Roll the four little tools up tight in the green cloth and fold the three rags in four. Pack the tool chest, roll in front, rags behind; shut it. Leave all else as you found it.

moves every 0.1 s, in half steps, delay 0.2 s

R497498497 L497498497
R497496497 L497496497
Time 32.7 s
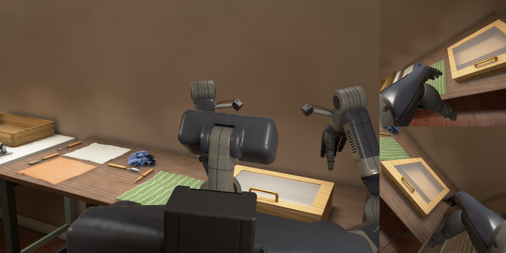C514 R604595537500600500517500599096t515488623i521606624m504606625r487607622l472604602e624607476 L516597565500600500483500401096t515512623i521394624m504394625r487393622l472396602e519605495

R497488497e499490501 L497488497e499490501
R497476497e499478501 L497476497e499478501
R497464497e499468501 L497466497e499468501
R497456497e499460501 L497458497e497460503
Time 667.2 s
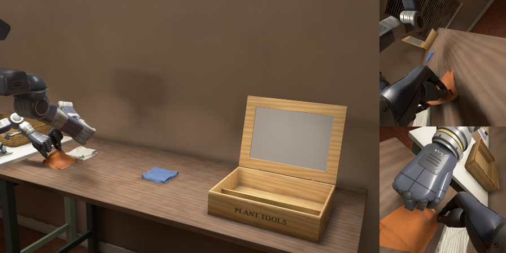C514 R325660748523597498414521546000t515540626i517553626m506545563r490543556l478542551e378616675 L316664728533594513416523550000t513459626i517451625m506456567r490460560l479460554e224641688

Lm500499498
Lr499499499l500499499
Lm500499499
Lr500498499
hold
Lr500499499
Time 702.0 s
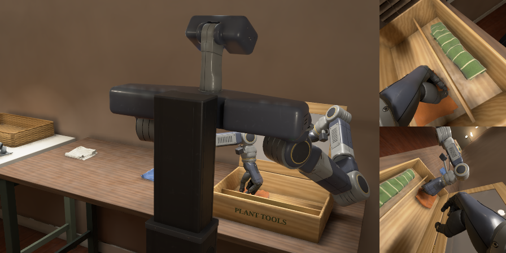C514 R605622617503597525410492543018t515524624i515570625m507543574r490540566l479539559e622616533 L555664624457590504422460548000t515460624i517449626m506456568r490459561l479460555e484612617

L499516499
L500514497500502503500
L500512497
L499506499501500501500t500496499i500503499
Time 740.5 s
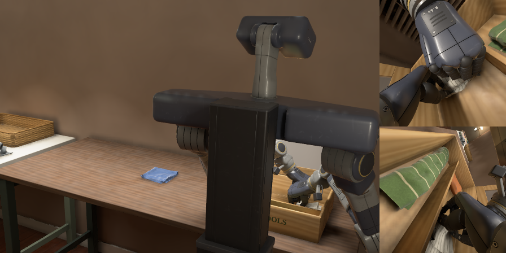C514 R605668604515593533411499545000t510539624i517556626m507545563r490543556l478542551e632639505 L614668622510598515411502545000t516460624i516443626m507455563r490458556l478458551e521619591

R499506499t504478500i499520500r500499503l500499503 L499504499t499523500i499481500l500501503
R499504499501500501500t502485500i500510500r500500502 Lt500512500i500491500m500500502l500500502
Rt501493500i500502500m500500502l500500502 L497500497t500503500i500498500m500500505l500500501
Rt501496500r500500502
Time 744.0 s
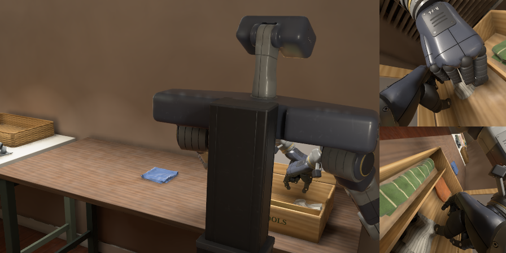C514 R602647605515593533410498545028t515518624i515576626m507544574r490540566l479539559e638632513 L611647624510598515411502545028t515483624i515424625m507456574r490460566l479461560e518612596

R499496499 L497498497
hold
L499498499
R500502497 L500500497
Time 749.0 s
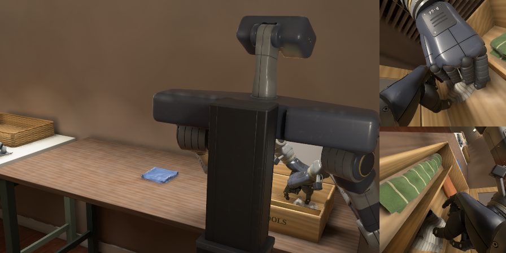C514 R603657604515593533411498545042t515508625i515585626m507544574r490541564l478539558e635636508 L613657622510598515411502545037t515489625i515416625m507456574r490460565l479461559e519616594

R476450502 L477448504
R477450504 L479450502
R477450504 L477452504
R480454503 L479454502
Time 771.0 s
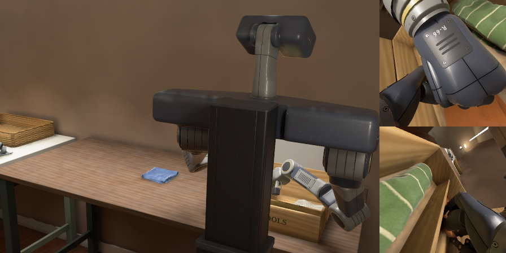C514 R564669624493593536410478538000t513537625i517552625m507543574r490540566l478539560e621632527 L578670638478594525413469540000t516465626i518449626m506455563r490457556l478458551e505616596

Rt504517494i503485494m500500497r500500497l500500497
Rt504522492i503480492l501500497
Rm500500497r500500497
Rm500500497r500500497l501501498
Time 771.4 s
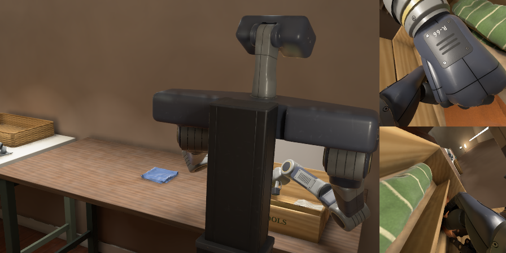C514 R564670624493593536410478538000t513539625i518552626m507543572r490540564l478539558e621632527 L578670638478594525413469540000t516465626i518449626m506455563r490457556l478458551e505616596

Rt504522492m500500497l501501498
R498502496m500500497r500500497l500500498
R500498497499502499500i502481492m500500497r500501497l500500498
R500492497497502497500m500500497l500500498
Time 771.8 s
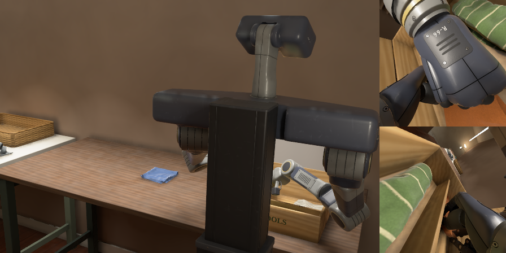C514 R564670624493593536410478538000t513539625i519551626m507543568r490540561l479540555e621632527 L578670638478594525413469540000t516465626i518449626m506455563r490457556l478458551e505616596

R500486497498502496500t504520493i502483493m500500497r500501497l500501498
R500480497498502496500t504514496i502489496l500501498
R503478497497502494500t504513497i502490497m500501498r500501498
R503478497497502494500r500502499l500501499
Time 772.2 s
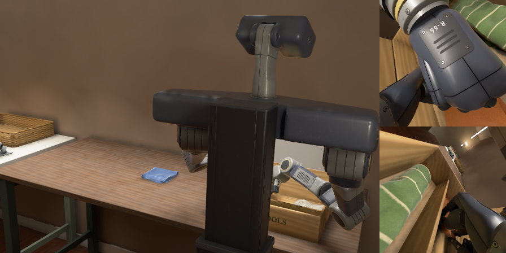C514 R564668624495594535410481539000t512539625i517551625m507543565r490541557l478541552e622632528 L578670638478594524413470540000t516465626i518449626m506455563r490457556l478458551e505616596

R500480497497502494500
R500484497498500496500
R500488497500500497500
R500492497
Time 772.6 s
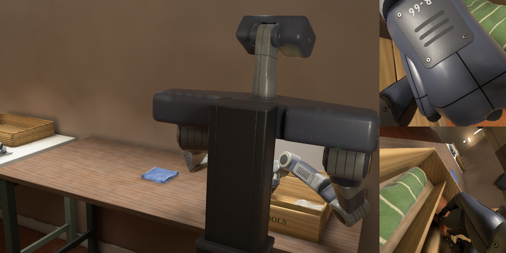C514 R565664623499594533410485541000t512540625i517552626m507544563r490543556l478542551e622630530 L578670638478594525413469540000t516465626i518449626m506455563r490457556l478458551e505616596

hold
hold
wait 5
R503502497501500501500
R503506497502498504500 L500498497
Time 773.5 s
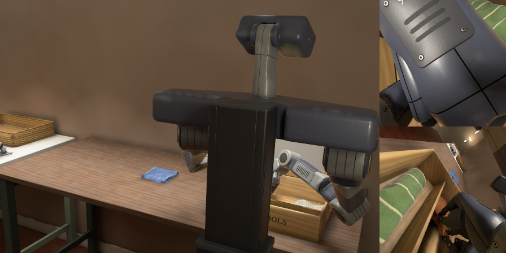C514 R565662623500595533410486541000t512540625i517552626m507544563r490543556l478542551e623629530 L578670638478594524413469540000t516465626i518449626m506455563r490457556l478458551e505616596

R504510496503496508500 L500496497
R505514494505496510500 L501496499
R507516496506498511500 L501494499t501479493i501517493
R507514496506498511500 L501494496t500485496i500511496
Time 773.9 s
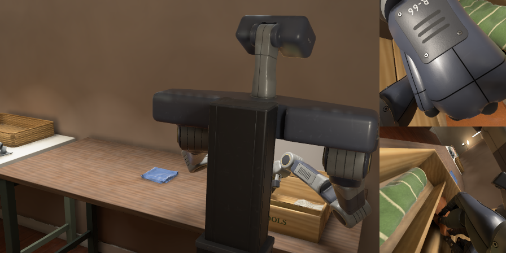C514 R565664623496594534410482539000t512540625i517552626m507544563r490543556l478542551e623631529 L578670638478594524413469540000t516465626i518449626m506455563r490457556l478458551e505616596

R504510496504498507500 L501494496t500487496i500510496
R503506497503498506500
R501504496 Lt501486496
Lt501484496i501510496r500501501
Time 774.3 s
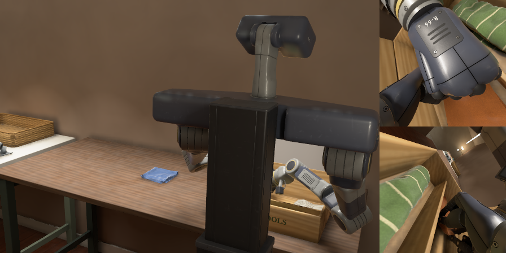C514 R566667623489592537411475537000t512540626i518552626m507544563r490543556l478542551e622634525 L578669638478594524413469540000t515465626i517449626m506455563r490457556l478458551e505615596

Lm500500501
hold
Li502511496
Rt503511497i500490497m500500501r500500501l500499501 Lt501485496i502509497l500501501
R503498497t503502498i499499499m500500504r500500503 L503496497t501494497i500500499m500501504r500501502l501502502
R504496496t503490499i498512500m500500507r500497505l501498505 Lt500505498i498487500m500500506r500501504l501502506
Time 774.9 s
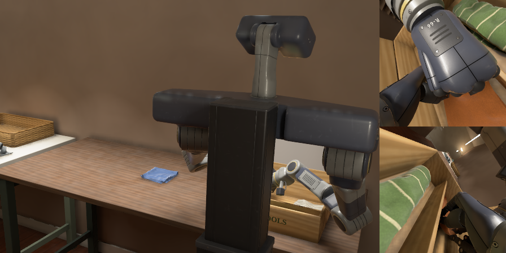C514 R566667623488592538411473536000t512540626i517552626m507544563r490543556l478542551e622634524 L578669638478594525413469540000t515465626i517449625m506455564r490458557l478458551e505615596

R505496494t503484499i498518500m499501507r500498508l501498507 L504494496499500499500t500511498i498482500m500500506r500502508l501502507
R505496494t502484500i498518500m500500504 Lt500513499i498480499m500500506
R504496496t501491500i500509500m500500502r500500504l500500504 L504496496t500508500i499489499m500501504r500501505l500500503
R504496496t500497500m500500502 L504496496500500497500i500497500m500501503r500500502
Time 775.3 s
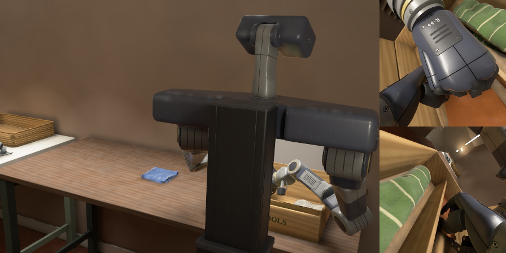C514 R567667622488592538411473536011t515529625i515565626m506545571r490540563l479539557e623634524 L579668638478595524413470540010t515471624i516436626m506456570r490460563l479461558e506615596

R504496496 L504494496
R504496496m500500502 Le500492506
R507496496 L504496496
Rm500499501 L503494497499500499500
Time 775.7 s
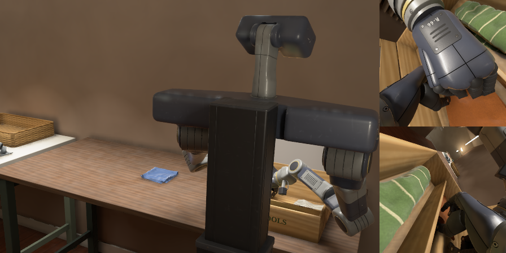C514 R568666622488592538411473536020t515523624i515571626m506545573r490541566l478539560e623634523 L580667637480595524413471540018t515477624i515430625m506457574r490460566l479461560e506615596

R504496496 L504494496
R503496494
hold
R500500497
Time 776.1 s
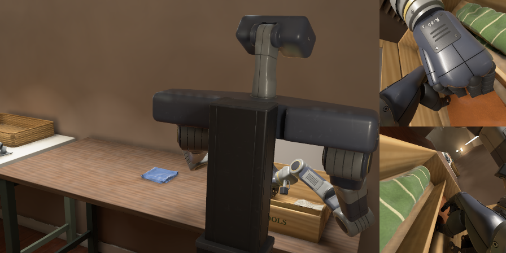C514 R569666621488592538411473536019t515523625i515571626m506544574r490541566l478539560e623635523 L581667637480595523413472540018t515477624i515430625m506457574r490460566l479461560e506614597

hold
hold
R501486496498500496500 L500488497498500496500
R503474497496502493500e515484514 L500478497498500493500
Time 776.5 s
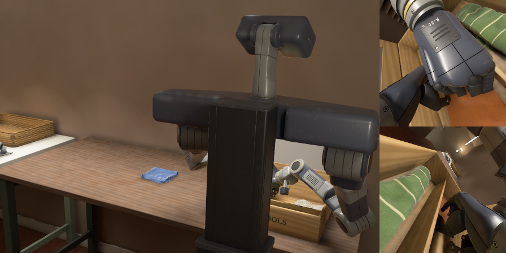C514 R569666621488592538411473536019t515523625i515571626m506544574r490541566l478539560e624635522 L581667637480595523413472540018t515477624i515430625m506457574r490460566l479461560e506614597

R503462497495504490500 L498468496497502492500
R504454496494504489500 L496462499495502490500
R506454500486506492500 L493458502494502489500
R506458503479508499500 L486458506495502490500
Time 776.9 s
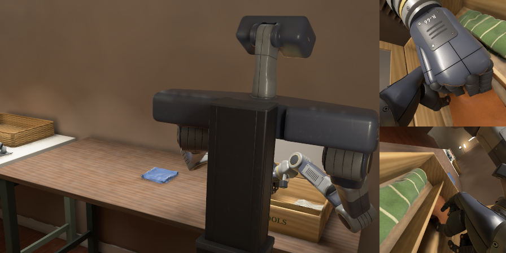C514 R570661621493593536410478538019t515523625i515571626m506544574r490541566l478539560e626632525 L581663637484596521412477541018t515477624i515430625m506457574r490460566l479461560e504614597

R506464503475510504500 L478462509497500492500
R506470503472510504500 L471466511500500492500
R507470504472510504500 L468466514500502492500
R509470505473510505500 L466466512498502493500
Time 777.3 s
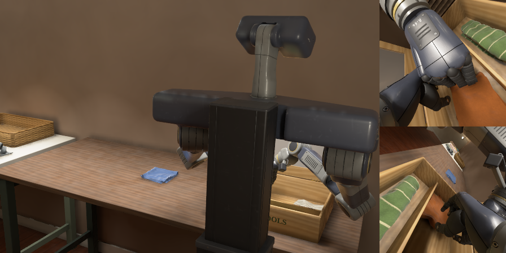C514 R572652621496598520413487547019t515523625i515571626m506544574r490541566l478539560e627626532 L578653638493598518411485543018t515477624i515430625m506457574r490460566l479461560e501613597

R517474508472514507500l501499500 L464466512498502493500
R523478511469516509500 L462464511500504492500
R526482513468520511500 L459462511501504487500
R529488516469524512500 L456460508504506484500
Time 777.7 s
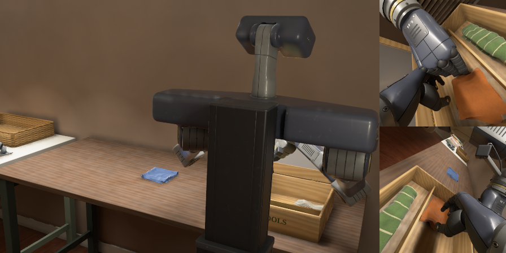C514 R570645620496600502415495552019t515523625i515571626m506544574r490541566l478539560e626618540 L572647643495599516410489542018t515477624i515430625m506457574r490460566l479461560e498611598

R530496517475532515500 L455460504505510483500e459500494
R504496507483532515500 L466464507506508481500
R494496503492534509500 L465472511504504487500
R493496504496532507500e505508491 L464476512501502490500
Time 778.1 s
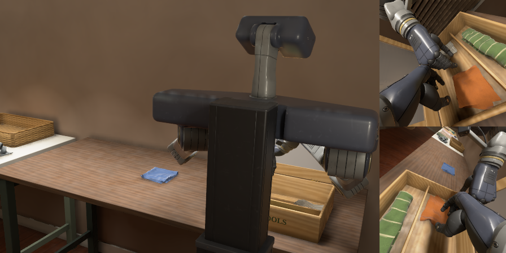C514 R573642623489599489424499565019t515523625i515571626m506544574r490541566l479539560e625613544 L564639646502599515410495544018t515477624i515430625m506457574r490460566l479461560e492609599

R493498504497530506500 L462480514503502494500
R493498504499530504500 L459484514503500497500
R493496504499530504500 L458488513504500498500
R494496503499530504500 L457492511504500498500
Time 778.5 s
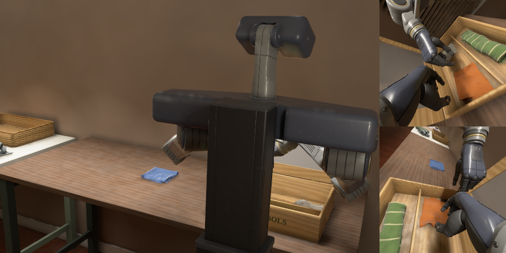C514 R571642624482598490442498581019t515523625i515571626m506544574r490541566l479539560e626616542 L556635649508598517411500545018t515477624i515430625m506457574r490460566l479461560e487608598

R494496503502530504500 L455494510504500498500
R493498504502530504500 L455494510504500498500
R493498504499530504500 L455494510504500498500
R493498504499530504500 L455494510504500498500e479492496
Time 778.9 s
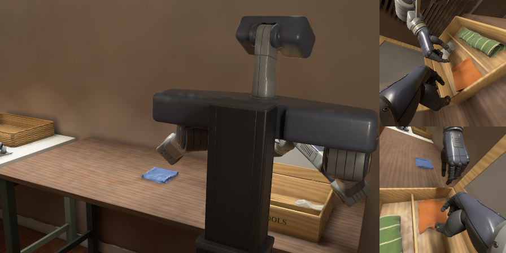C514 R570641626477597494462496592019t515523625i515571626m506544574r490541566l479539560e626618540 L546633653510598520411500545018t515477624i515430625m506457574r490460566l479461560e483608597

R493496504500530503500 L457494511504500498500e479490496
R492496503499530504500 L457494511504500498500
R492496503499530504500 L455494510504500498500
R494498503499530504500 L454494511504500498500
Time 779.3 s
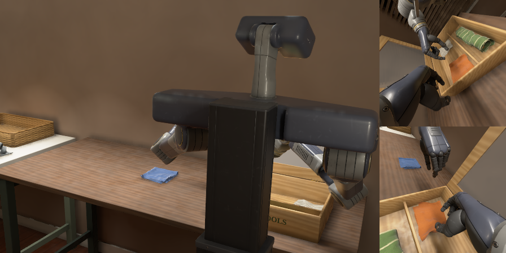C514 R568641628473596499484496599019t515523625i515571626m506544574r490541566l479539560e624620539 L536632656512597522411500545018t515477624i515430625m506457574r490460566l479461560e478607596

R494498503500528503500 L457494511504500498500
R493496504500528503500 L455494510504500498500
R493496504499530504500e486496509 L455492510504500498500
R492498503499530504500e486494509 L455494510504500498500
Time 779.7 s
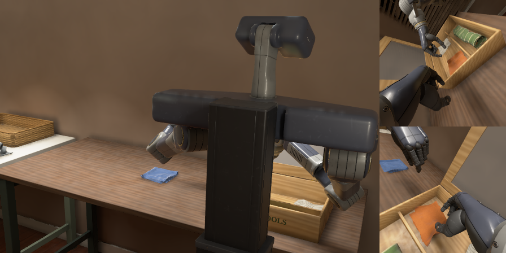C514 R566641630471595505506497600019t515523625i515571626m506544574r490541566l479539560e621622539 L526631659513596525411500545018t515477624i515430625m506457574r490460566l479461560e474606594

R493498504500530503500 L457494511506500500500
R493496504500530503500 L457494511506500500500
R494496503499528504500 L461494510504500498500
R493496502499522504500 L466494507
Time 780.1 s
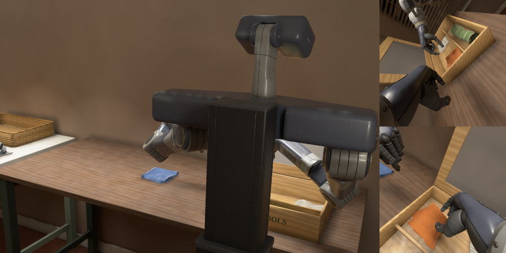C514 R564640631469595511529498596019t515523625i515571626m506544574r490541566l479539560e618621541 L516630663514595529411500545018t515477624i515430625m506457574r490460566l479461560e471605594

R496498502500516503500 L475496504503500500500
R500498500500512500500 L483496503503500500500
R500498497500508500500 L492496500
R500498497
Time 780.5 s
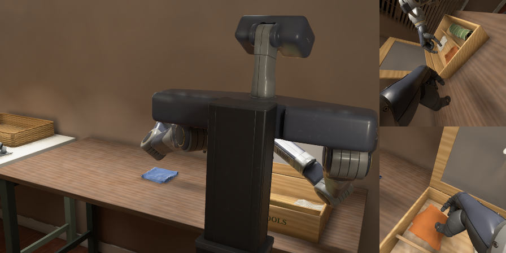C514 R563640633469594515543500590019t515523625i515571626m506544574r490541566l479539560e614621542 L509630665515594531411500545018t515477624i515430625m506457574r490460566l479461560e469603593

L501498496
hold
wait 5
R497504500t500492500i499507500
R493510504501504501500t500487500i499512500
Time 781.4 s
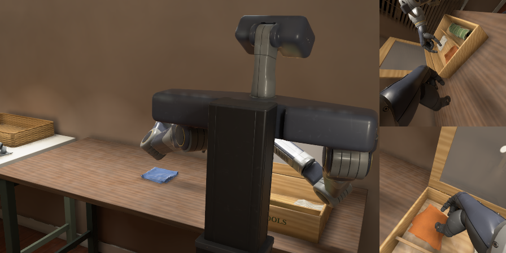C514 R563640633469594516545500589019t515523625i515571626m506544574r490541566l479539560e613621543 L509630665515594531411500545018t515477624i515430625m506457574r490460566l479461560e469603593

R489518509501508501500 L501498496
R486522512501508501500
R482526513503510503500
R483528515503512503500
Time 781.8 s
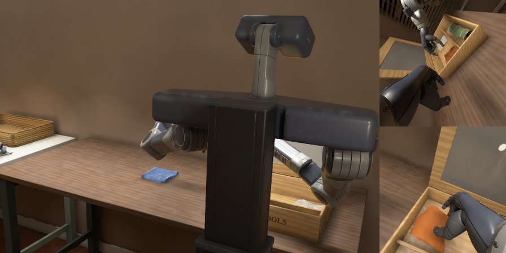C514 R561643635469594517549500587036t515512625i514582626m506544574r490541566l479539560e611621543 L509630665515594531411500545018t515477624i515430625m506457574r490460566l479461560e469603593

R483528515503512503500
R483528515503510503500
R482528513503510503500
R483528515504512501500
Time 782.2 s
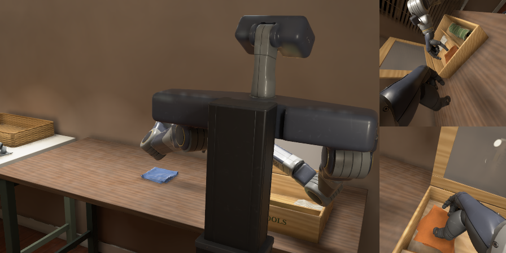C514 R558649638469593521555499584038t515511625i514582626m506544574r490541566l479539560e607621544 L509630665515594531411500545018t515477624i515430625m506457574r490460566l479461560e469603593

R485530513
R488534510501504501500
R490534507
R489534506
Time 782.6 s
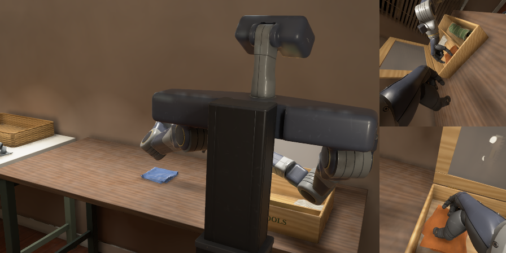C514 R554656643470592525561498579038t515511625i514582626m506544574r490541566l479539560e601620545 L509630665515594531411500545018t515477624i515430625m506457574r490460566l479461560e469603593

R490532505
R493526504
R496520502
R497512500
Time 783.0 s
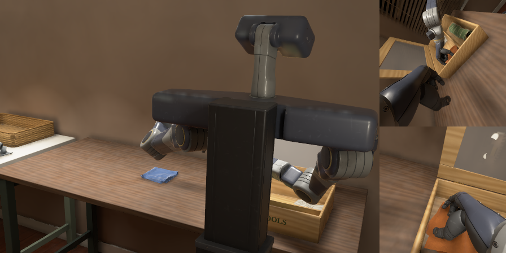C514 R551664645470592525561499579038t515511625i514582626m506544574r490541566l479539560e597620546 L509630665515594531411500545018t515477624i515430625m506457574r490460566l479461560e469603593

R499506499
hold
hold
hold
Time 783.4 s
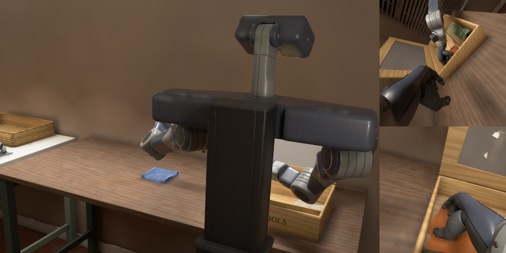C514 R550667645469592525561499579038t515511625i514582626m506544574r490541566l479539560e596620546 L509630665515594531411500545018t515477624i515430625m506457574r490460566l479461560e469603593

hold
hold
R503496497
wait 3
R500502497499500499500
R500506497
R500508500497502500500
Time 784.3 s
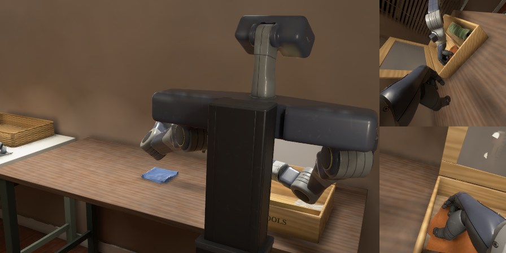C514 R551666645469592525561499579038t515511625i514582626m506544574r490541566l479539560e596620546 L509630665515594531411500545018t515477624i515430625m506457574r490460566l479461560e469603593

R500510500496502499500
R500508500
R500508500497502500500
R500508500497502500500
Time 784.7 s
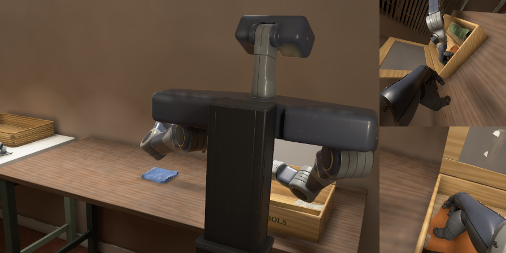C514 R550669646471593523562500579038t515511625i514582626m506544574r490541566l479539560e594618547 L509630665515594531411500545018t515477624i515430625m506457574r490460566l479461560e469603593

R500506497
Ri501501500
hold
Ri501501499
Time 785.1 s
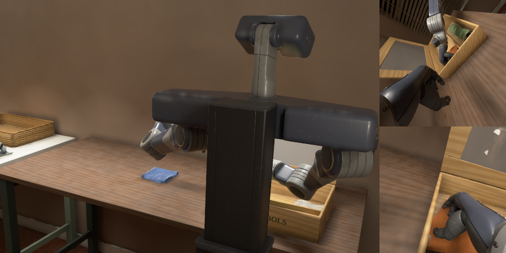C514 R550670646471593522562501578038t515510624i515582626m506544574r490541566l479539560e592617547 L509630665515594531411500545018t515477624i515430625m506457574r490460566l479461560e469603593

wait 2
R504504496
R505504494i499500500
R507504493
R508504491
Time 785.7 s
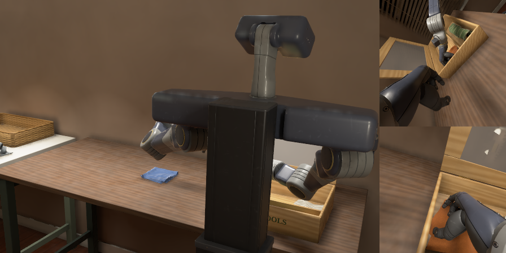C514 R550670646471593522562501578038t516511624i516583625m506544574r490541566l479539560e592617547 L509630665515594531411500545018t515477624i515430625m506457574r490460566l479461560e469603593

R511504488t499500500e513502501
R511504488i499500501 L503498497
R512504490t498500500
R512504490
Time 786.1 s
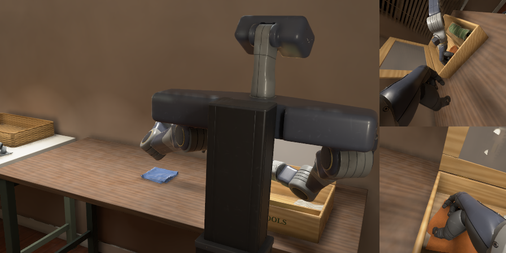C514 R551670645471593522562501578038t516511625i515583625m506544574r490541566l479539560e594618547 L509630665515594531411500545018t515477624i515430625m506457574r490460566l479461560e469603593

R514504488
R512504487
R511506488t498500500
R510506490
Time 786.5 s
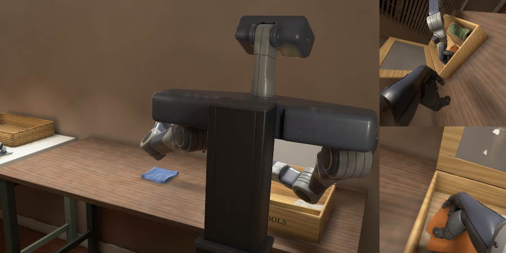C514 R553670644471593522562501578038t516511625i515583626m506544574r490541566l479539560e597620546 L509630665515594531411500545018t515477624i515430625m506457574r490460566l479461560e469603593

hold
R507504493
hold
Rt497500499i500500499
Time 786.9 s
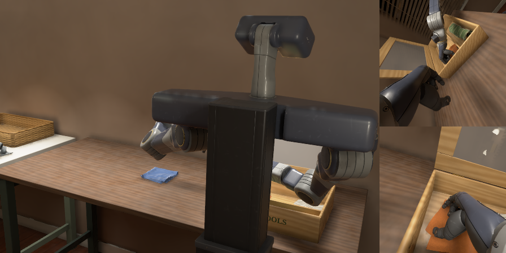C514 R554670643471593522562501578038t516511625i515583626m506544574r490541566l479539560e598621545 L509630665515594531411500545018t515477624i515430625m506457574r490460566l479461560e469603593

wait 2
R508504494
R510504493499498499500
R514504491
R515504490500498500500t499501501i500500501
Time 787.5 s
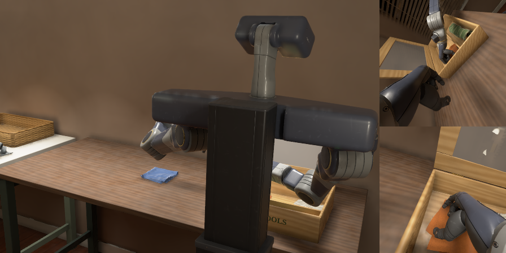C514 R555670642471593522562501578038t515511624i515583625m506544574r490541566l479539560e599621545 L509630665515594531411500545018t515477624i515430625m506457574r490460566l479461560e469603593

R518504490500496500500
R518504490499496499500
R520504491499496499500
R521504489500496500500t498500500
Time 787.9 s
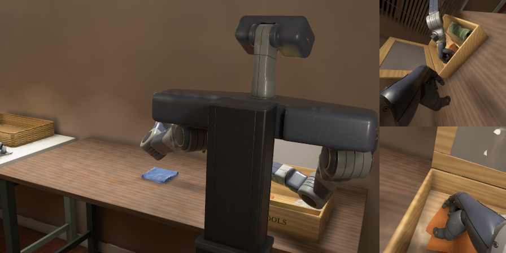C514 R557670641470593521560501580038t515511624i515583626m506544574r490541566l479539560e602623543 L509630665515594531411500545018t515477624i515430625m506457574r490460566l479461560e469603593

R519504488500496500500
R519504488499496499500
R518504490499496499500
R518504490500496500500
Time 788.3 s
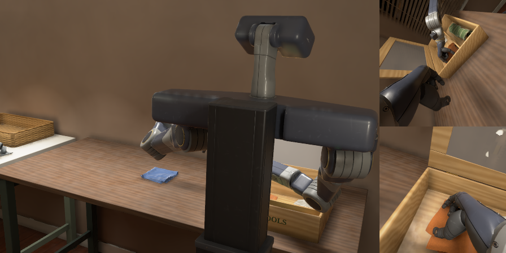C514 R561670640470593520558501582038t515511625i515583626m506544574r490541566l479539560e605625541 L509630665515594531411500545018t515477624i515430625m506457574r490460566l479461560e469603593

R518504490500496500500
R519504488500496500500t498500499
R518504490500496500500i499500499
R517504491499496499500
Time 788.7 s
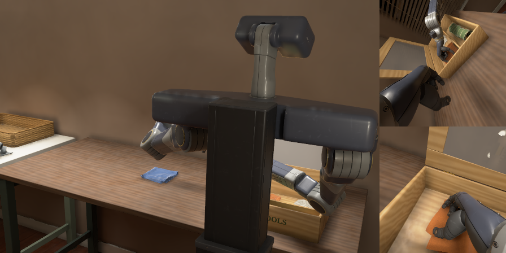C514 R564670638469593519555501583038t515511625i515583626m506544574r490541566l479539560e608627539 L509630665515594531411500545018t515477624i515430625m506457574r490460566l479461560e469603593

R512504493
R508502494500498500500t499500500
R505502494
hold
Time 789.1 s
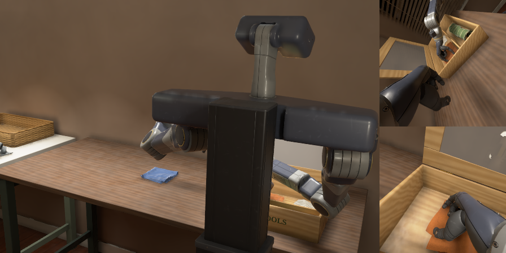C514 R567670637469593518553501585038t515511624i515582625m506544574r490541566l479539560e610628537 L509630665515594531411500545018t515477624i515430625m506457574r490460566l479461560e469603593

hold
R501498496i500501501 L505498494497496500500t500508500i500492500
R501494496t499500501 L508496491492492500500t500513500i500487500
R503488497 L512496490489486500500
